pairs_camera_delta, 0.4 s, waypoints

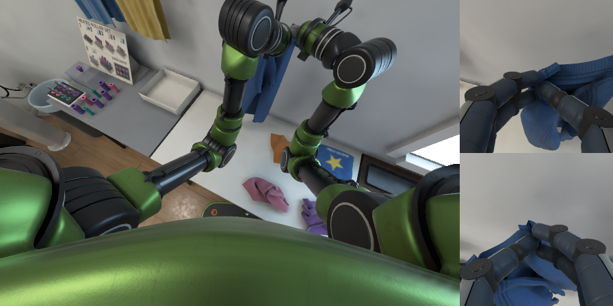R 206 -341 454, 4 -62 78, 87 41 27, 0, tips 0 -6 145, 12 4 147, -12 5 145. L 105 -346 459, 4 -62 79, 96 25 14, 0, tips 0 9 145, 12 -5 147, -12 -6 147. Base. Head 3 66. Camera 1599, 0 -40 -91

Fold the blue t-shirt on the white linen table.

R: position x=+1 y=+1 z=-1 rotation rx=+0.1 ry=+0.0 rz=+0.0 thumb thumb_x=+0 thumb_y=+26 thumb_z=-16 index index_x=+0 index_y=-22 index_z=-12 middle middle_x=+0 middle_y=-17 middle_z=-9 | L: position x=+1 y=+1 z=-2 rotation rx=+0.2 ry=+0.0 rz=+0.0 grip=+1 thumb thumb_x=+0 thumb_y=-26 thumb_z=-15 index index_x=+0 index_y=+22 index_z=-11 middle middle_x=+0 middle_y=+20 middle_z=-11 | base forward=-81 left=-88 turn_left=-11.2
